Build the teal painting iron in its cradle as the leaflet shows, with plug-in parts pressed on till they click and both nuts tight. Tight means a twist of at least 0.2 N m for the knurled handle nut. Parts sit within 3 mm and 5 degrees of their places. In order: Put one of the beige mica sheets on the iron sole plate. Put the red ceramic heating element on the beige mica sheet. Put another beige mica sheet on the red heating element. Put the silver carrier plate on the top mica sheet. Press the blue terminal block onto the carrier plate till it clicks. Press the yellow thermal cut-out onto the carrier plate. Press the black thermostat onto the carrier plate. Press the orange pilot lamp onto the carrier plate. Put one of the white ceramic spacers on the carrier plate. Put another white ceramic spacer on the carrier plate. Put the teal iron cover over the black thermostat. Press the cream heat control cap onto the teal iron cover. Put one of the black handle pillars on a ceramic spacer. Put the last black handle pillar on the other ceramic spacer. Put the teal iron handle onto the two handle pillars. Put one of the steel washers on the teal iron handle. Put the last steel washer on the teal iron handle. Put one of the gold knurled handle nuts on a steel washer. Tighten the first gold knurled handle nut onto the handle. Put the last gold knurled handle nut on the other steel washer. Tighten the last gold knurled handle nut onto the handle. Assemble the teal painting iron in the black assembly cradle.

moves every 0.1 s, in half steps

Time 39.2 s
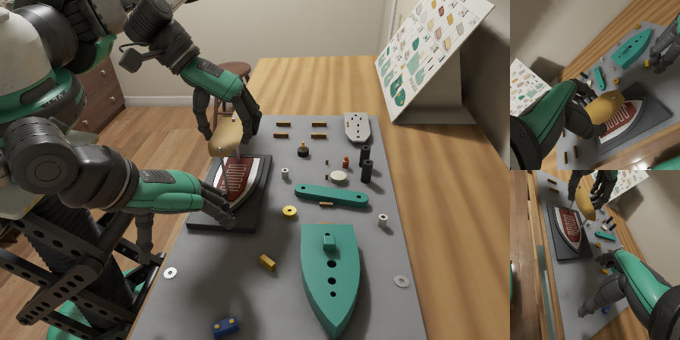C537 R465586333500600500580500560096t515488623i521606624m504606625r487607622l472604602e377536270 L480576382501600502402501522054t515488624i521419625m504418625r488421622l472422610e459522473

L500552502
L498560500
L498564499e505522495
L498562500
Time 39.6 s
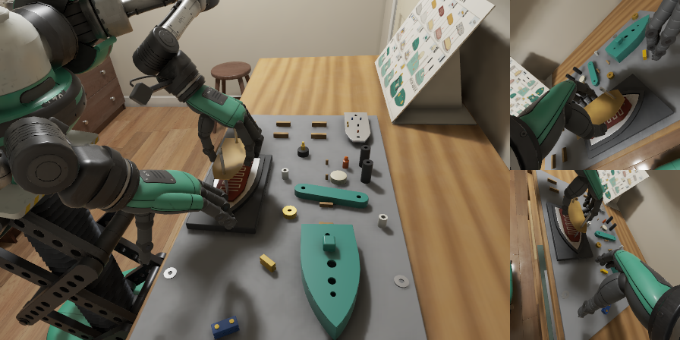C537 R465586333500600500580500560096t515488623i521606624m504606625r487607622l472604602e377536270 L480588383502600501402502522054t515488624i521419625m504418625r488421622l472422610e461528472

L500550500
L498542500
L500528500
L500518502
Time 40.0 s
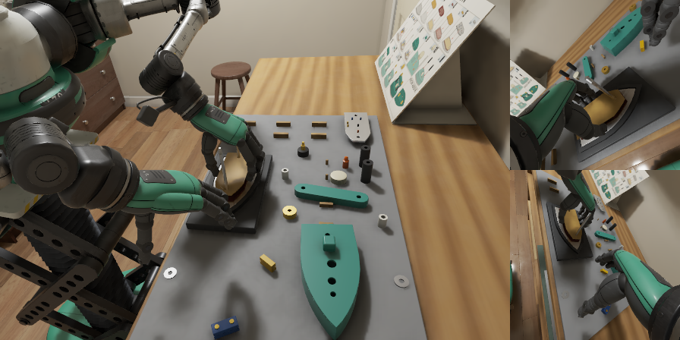C537 R465586333500600500580500560096t515488623i521606624m504606625r487607622l472604602e377536270 L480596383502600502402502522054t515488624i521419625m504418625r488421622l472422610e461532471

L500508502
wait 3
Lt500499500
Lt499500500r500501500
Lt500501500i500499500m500499500r500499500l500499500
